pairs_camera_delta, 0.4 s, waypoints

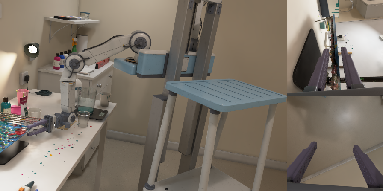R 326 -270 2028, -15 95 28, -74 -29 60, 80. L -504 155 1251, -45 17 -87, 16 -95 -27, 26. Camera 1408, 15 -95 -28

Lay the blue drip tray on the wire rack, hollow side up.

L: position x=+24 y=+0 z=-8
